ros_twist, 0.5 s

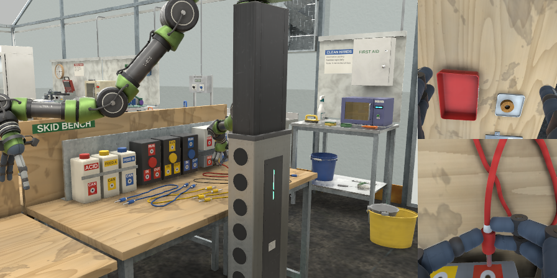R 470 -466 42, 11 1 -99, -5 100 0, 7, tips 0 -12 126, 12 11 130, -12 13 130. L 317 715 221, 0 0 -100, -100 0 0, 126, tips 0 75 145, 12 -74 147, -12 -74 147. Base. Camera -933 1217 546, 65 -74 -16, -75 -66 0

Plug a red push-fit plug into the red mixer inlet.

right_twist: {linear: {x: 0.058, y: -0.008, z: -0.001}, angular: {x: -0.01, y: 0.01, z: 0.02}}
right_gripper: {position: 0.000}
right_thumb: {thumb_x: 0.000, thumb_y: 0.000, thumb_z: 0.000}
right_index: {index_x: 0.000, index_y: 0.000, index_z: 0.000}
right_middle: {middle_x: 0.000, middle_y: 0.000, middle_z: 0.000}
left_twist: {linear: {x: 0.000, y: 0.000, z: 0.000}, angular: {x: 0.00, y: 0.00, z: 0.00}}
left_gripper: {position: 0.126}
left_thumb: {thumb_x: 0.000, thumb_y: 0.000, thumb_z: 0.000}
left_index: {index_x: 0.000, index_y: 0.000, index_z: 0.000}
left_middle: {middle_x: 0.000, middle_y: 0.000, middle_z: 0.000}
cmd_vel: {linear: {x: 0.000, y: 0.000}, angular: {z: 0.000}}
